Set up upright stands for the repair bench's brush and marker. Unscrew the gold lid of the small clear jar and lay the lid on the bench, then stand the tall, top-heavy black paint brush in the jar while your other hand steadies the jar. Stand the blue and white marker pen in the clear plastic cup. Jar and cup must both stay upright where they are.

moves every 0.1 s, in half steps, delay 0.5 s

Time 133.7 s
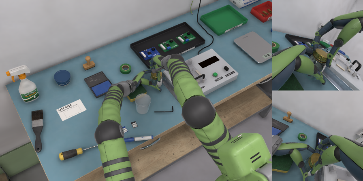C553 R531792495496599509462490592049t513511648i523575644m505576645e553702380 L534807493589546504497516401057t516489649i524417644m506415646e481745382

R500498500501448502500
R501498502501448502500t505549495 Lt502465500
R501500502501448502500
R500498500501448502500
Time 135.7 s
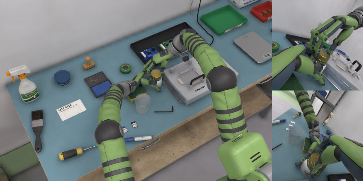C553 R531791497490600498403490478051t515509647i523575644m505576645e579709418 L534807493589546505497516401059t514491648i523418644m506415646e480745381

R494500496498458501500
R496500495498470501500
hold
hold
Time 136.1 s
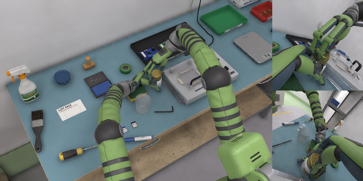C553 R531791497491600495413490452051t515510647i523575644m505576645e577717425 L534807493589546505497516401059t514491648i523418644m506415646e480744381

R495500494
Rt502548497m501481494
hold
Rt501534500i498477493m501487496
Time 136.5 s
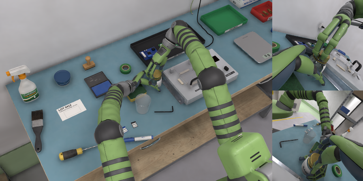C553 R531791497493600493425490435051t515509646i523575644m505576645e576724430 L534807493589546505497516401059t514491648i524418644m506416646e480744381

Rt501510501i499493499m500496499
Rt501499500i500501500m499500500
Rt501499500i500501500m500501500
Rt501500500i500502500m500502500
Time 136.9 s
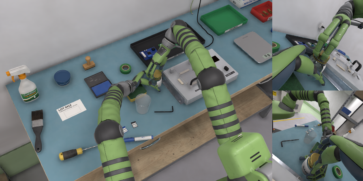C553 R531791497493599493426490434051t514509646i523575644m505576645e575725431 L534807493589546505497516401059t514491648i523418644m506416646e480744381

Rt500501500i500503500m500503500
Rt500496500i500506500m500506500
Rt500490499i500510500m501509499
Rt500489498i500507500m501506499
Rt500491498m501503499
